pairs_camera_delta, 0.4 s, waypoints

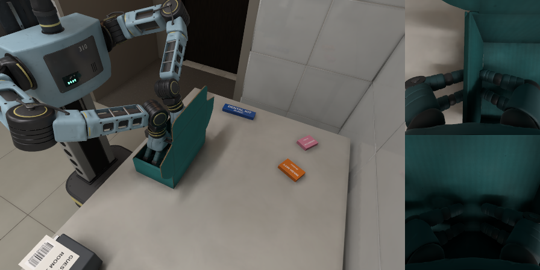R -157 84 866, -3 69 72, -45 64 -63, 24, tips 18 -20 110, 19 20 109, -19 20 109, -19 -21 110. L -53 -1 925, 32 74 59, -42 67 -61, 13, tips 19 16 107, 19 -14 105, -19 -14 105, -19 19 108. Base. Camera 684, 4 -69 -72

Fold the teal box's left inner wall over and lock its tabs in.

R: position x=-2 y=+8 z=+6 rotation rx=-0.1 ry=-0.1 rz=+0.3 grip=+2 thumb thumb_x=+1 thumb_y=-1 thumb_z=+2 index index_x=+0 index_y=+3 index_z=+2 middle middle_x=+0 middle_y=+5 middle_z=+5 ring ring_x=+0 ring_y=+1 ring_z=+1 | L: position x=+0 y=+5 z=+7 rotation rx=+0.0 ry=+0.1 rz=+0.3 grip=-13 thumb thumb_x=+0 thumb_y=-4 thumb_z=-3 index index_x=+0 index_y=+5 index_z=-2 middle middle_x=+0 middle_y=+5 middle_z=-3 ring ring_x=+0 ring_y=-12 ring_z=-8 | base forward=+0 left=+0 turn_left=+0.0
